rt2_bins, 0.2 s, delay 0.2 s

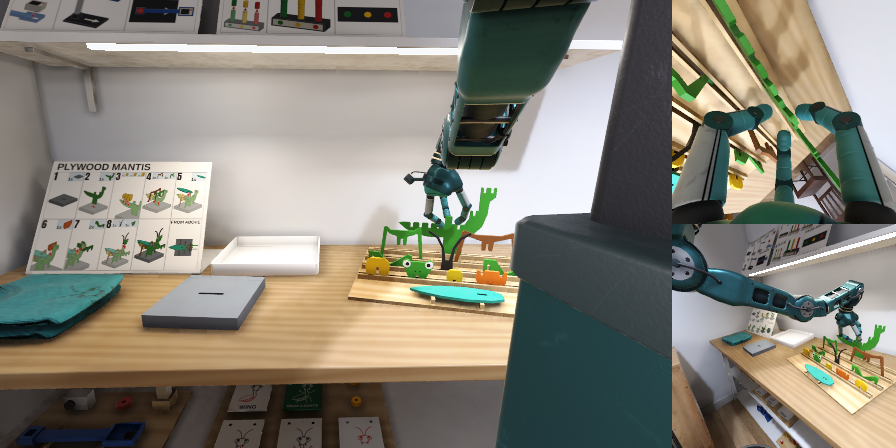R 639 -274 881, 23 -36 -90, 11 -91 40, 32, tips 0 -25 152, 21 12 152, -21 12 152. Base. Camera -142 180 1073, 95 -18 -24, -19 -98 0

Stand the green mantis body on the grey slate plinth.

0 128 128 126 128 128 128 199 128 128 128 128 128 128 128 128 128 128 128 128
